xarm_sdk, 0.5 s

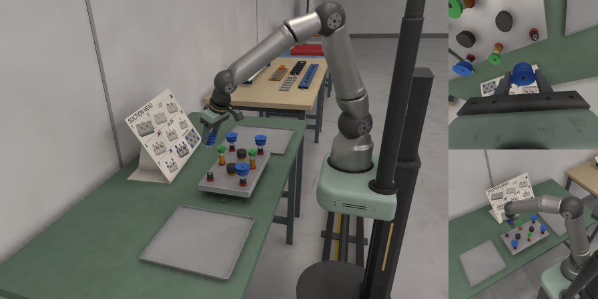R 520 199 212, 36 -9 -93, 25 97 0, 50. Base. Camera 60 1218 700, 33 -84 -44, -94 -35 -5
arm.set_servo_cartesian([520.1, 198.7, 211.7, -179.9, 22.1, 165.6])
arm.set_gripper_position(386)
base.move(0.0, 0.0, 0.0)

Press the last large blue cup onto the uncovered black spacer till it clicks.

arm.set_servo_cartesian([509.3, 243.5, 163.0, -180.0, 22.1, 165.7])
arm.set_gripper_position(309)
base.move(0.0, 0.2, 0.0)
